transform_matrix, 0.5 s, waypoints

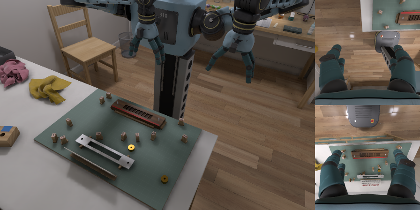R 280 54 257, 0 0 -100, 0 100 0, 112, tips 19 -66 131, 19 66 131, -19 66 131, -19 -66 131. L 286 380 302, 0 0 -100, 0 -100 0, 112, tips 19 66 131, 19 -66 131, -19 -66 131, -19 66 131. Base. Camera 914 457 659, -66 -36 -66, -50 86 4
right matrix: -1.000 -0.001 -0.002 0.280 -0.001 1.000 -0.003 0.054 0.002 -0.003 -1.000 0.257; gripper: 0.112; thumb: 0.019 -0.066 0.131; index: 0.019 0.066 0.131; middle: -0.019 0.066 0.131; ring: -0.019 -0.066 0.131
left matrix: 1.000 0.001 -0.001 0.286 0.001 -1.000 -0.003 0.380 -0.001 0.003 -1.000 0.302; gripper: 0.112; thumb: 0.019 0.066 0.131; index: 0.019 -0.066 0.131; middle: -0.019 -0.066 0.131; ring: -0.019 0.066 0.131
base: 0.000 0.000 0.000

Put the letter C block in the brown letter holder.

right matrix: -1.000 -0.001 -0.001 0.280 -0.001 1.000 -0.001 0.054 0.001 -0.001 -1.000 0.257
left matrix: 1.000 0.000 -0.001 0.286 0.000 -1.000 -0.001 0.380 -0.001 0.001 -1.000 0.302
base: 0.017 0.063 0.046
